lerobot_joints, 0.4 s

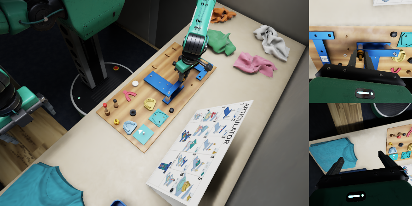R joints 8 107 5 110 110 -96 20, 429 -522 1086, 0 0 -100, 0 100 0, 110. L joints 90 24 -92 92 89 -88 -122, 605 57 905, 0 0 -100, -17 -98 0, 22. Torso joints 569. Base. Camera 805 -487 1612, -26 42 -87, 77 63 7
{"right_j1.pos": 7.5, "right_j2.pos": 106.9, "right_j3.pos": 4.9, "right_j4.pos": 109.9, "right_j5.pos": 110.2, "right_j6.pos": -95.7, "right_j7.pos": 20.5, "right_grip.pos": 100, "left_j1.pos": 89.9, "left_j2.pos": 23.7, "left_j3.pos": -92.4, "left_j4.pos": 91.7, "left_j5.pos": 89.4, "left_j6.pos": -87.5, "left_j7.pos": -122.0, "left_grip.pos": 20, "t1.pos": 569.3, "forward.pos": 0.0, "left.pos": 0.0, "turn_left.pos": 0.0}

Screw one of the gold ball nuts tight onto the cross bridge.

{"right_j1.pos": 7.5, "right_j2.pos": 106.9, "right_j3.pos": 4.9, "right_j4.pos": 109.9, "right_j5.pos": 110.2, "right_j6.pos": -95.7, "right_j7.pos": 20.5, "right_grip.pos": 100, "left_j1.pos": 89.8, "left_j2.pos": 23.6, "left_j3.pos": -92.5, "left_j4.pos": 91.8, "left_j5.pos": 89.4, "left_j6.pos": -87.5, "left_j7.pos": -122.5, "left_grip.pos": 30, "t1.pos": 569.3, "forward.pos": 0.0, "left.pos": 0.0, "turn_left.pos": 0.0}
